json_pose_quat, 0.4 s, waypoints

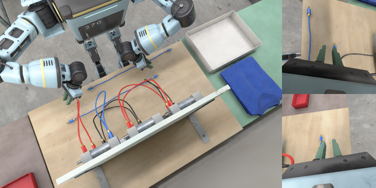R 402 -349 977, 17 -62 -76, -98 -21 -4, 21. L 402 149 937, 23 56 -79, 97 -22 13, 21. Base. Camera 783 -144 1853, -26 17 -95, 47 88 3
{"right": {"position": [0.402, -0.349, 0.977], "rotation": [0.200, 0.726, -0.596, 0.279], "gripper": 0.021}, "left": {"position": [0.402, 0.149, 0.937], "rotation": [0.148, -0.726, -0.608, -0.284], "gripper": 0.021}, "base": [0.000, 0.000, 0.000]}

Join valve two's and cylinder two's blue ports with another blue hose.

{"right": {"position": [0.408, -0.390, 0.907], "rotation": [0.242, 0.674, -0.647, 0.263]}, "left": {"position": [0.392, 0.137, 0.903], "rotation": [0.248, -0.664, -0.656, -0.260]}}
